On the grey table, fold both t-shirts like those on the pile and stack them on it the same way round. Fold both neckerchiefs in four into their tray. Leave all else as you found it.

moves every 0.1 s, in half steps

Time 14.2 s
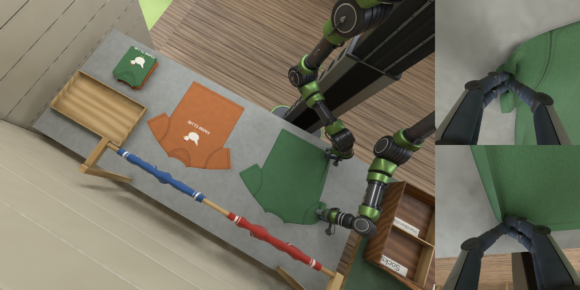C576 R663783308500600500413500549000t500493646i512505647m488506646e609724393 L642783233500600499413501549000t500507646i512495647m488494647e693717302

R499498504498500498500 L497492507500500498500
R497494505497500496500 L491480510499500496500
R497490505497500494500 L488470510
R495488507497500494500 L484462511497500494500
R493486507497500494500 L480458514497498494500
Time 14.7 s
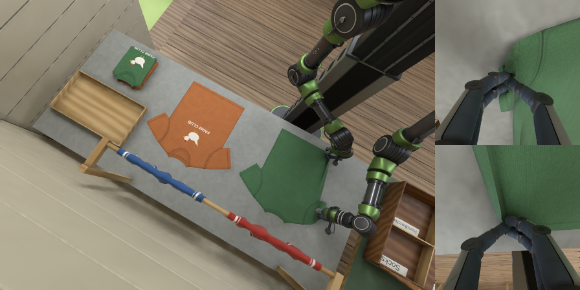C576 R662782308502600498413503549000t500493645i512505647m488506646e608724395 L640779234502600498413503549000t500507646i512495647m488494647e693717303

R493484507497500492500 L478456514497500492500
R491484508495500493500 L474458517497500492500
R491484508495500493500 L472458517497500492500
R491484508495500493500 L470460517497500492500
R489486508495500493500 L469460520497500492500
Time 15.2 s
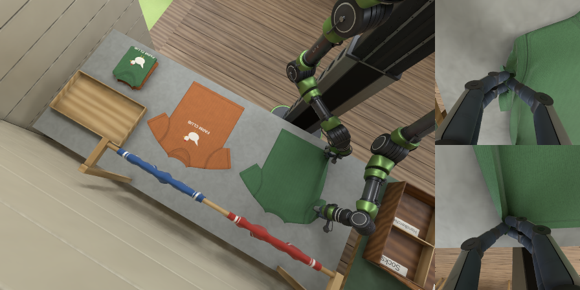C576 R661779309507600496413508549000t500493645i512505647m488506646e606723399 L635771237507600496413508549000t500507646i512495647m488494647e691717304

R489484508494500491500 L467464522497500492500
R489486508494500491500 L465466522494500491500
R488488510494500491500 L463470522494500491500
R488490510494500491500 L461474523494500491500
R486492511494500491500 L460478525494500491500
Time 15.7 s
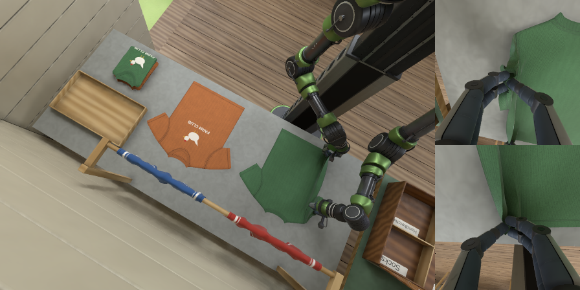C576 R659776311513599492414515548000t500493645i512505647m488506646e605722404 L628765240513599493414515548000t500507646i512495647m488494647e687717305

R486492511494500489500 L460482525494500489500
R485492509494500489500 L458484525494500489500
R485494509494500489500 L460486525494500489500
R488496510494500491500 L461488523494500491500
R489498508494500491500 L469492520495500493500
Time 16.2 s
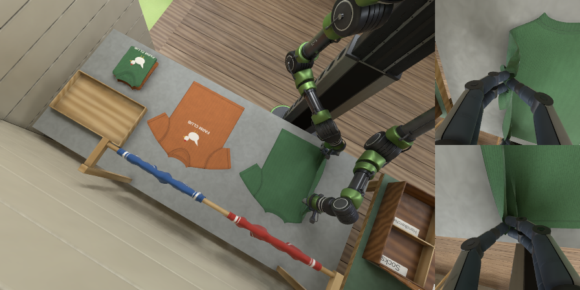C576 R656775312520597488415523548000t500493645i512505647m488506646e605721409 L621763245520597489415523548000t500507646i512495647m488494647e682716306

R493500507 L474494517495500495500
R495500505 L484496511497500496500
hold
hold
hold
hold
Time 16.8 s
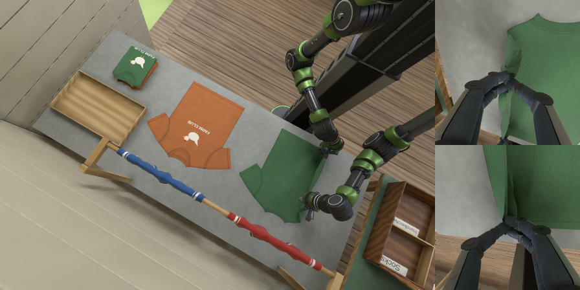C576 R655775313522597487416526547000t500493645i512505647m488506646e605721411 L618762246523597488416526547000t500507646i512495647m488494647e680715306

hold
R500500502497500496500 L497500505498500498500
R497500505497500492500 L490500510497500496500
R493500507494500489500 L478502514495500493500
R489500508494500487500 L471504519494500491500
R488502510491500483500 L463508522492500487500
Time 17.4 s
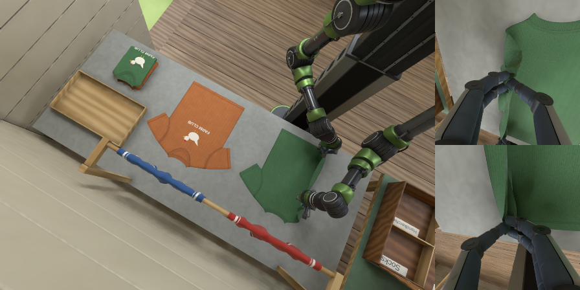C576 R654775313527595485417531547000t500493645i512505647m488506646e606720414 L615762248525596486416529547000t500507646i512495647m488494647e678714306

R486502511488500480500 L460510525491500485500
R486502511488500478500t500526485 L458512525489500486500
R486504511488500478500 L458514525489500486500
R486504511488500480500 L458518527491500485500
R486506511488500480500 L458520525491500485500
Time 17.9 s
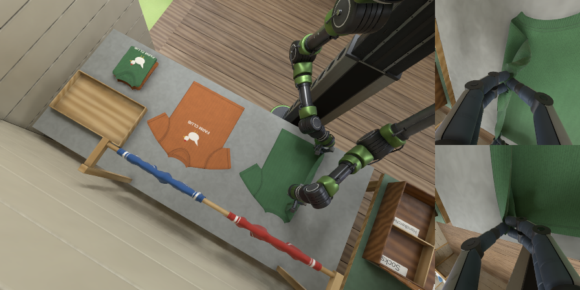C576 R651776315541589478423546543000t500493645i512505647m488506646e609719419 L607765252536591480420541544000t500507646i512495647m488494647e671712307

R486508511488500480500 L462526525491500485500
R486512511488500480500 L461530523491500485500
R485512509488500480500 L465532522492500487500
R487512508488500480500 L465532520492500487500
R487512508488500480500 L469536520492500487500
